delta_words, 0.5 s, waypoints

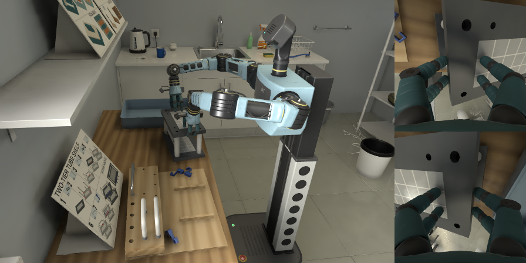R -102 692 1485, 11 93 -36, -29 37 88, 49, tips 18 -38 131, 19 27 131, -19 27 130, -19 -38 131. L -20 691 1234, -12 94 32, -29 -34 89, 48, tips 19 38 131, 19 -26 130, -19 -26 130, -19 38 131. Base. Camera 859, 1 49 87, 100 -2 0

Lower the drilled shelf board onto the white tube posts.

R up 1 near 1 tipnear 1 close 19t500500500i500488496m500486496r500500499 L up 3 near 1 tipaway 1 tipleft 1 close 18t500500500i500511497m500513498r500500500 B500499500
